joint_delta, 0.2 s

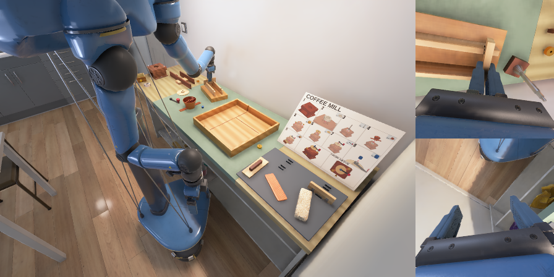R joints 20 -23 136 0 -114 -20, 268 -283 101, 0 0 -100, 0 100 0, 94. L joints 80 37 62 -4 -94 -50, 164 793 98, -6 9 -99, -51 86 11, 10. Torso joints 736. Base. Camera 398 -650 753, -14 73 -67, 99 15 -4

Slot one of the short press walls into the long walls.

R499500500500500501500 L500500482501518501490 B500500500
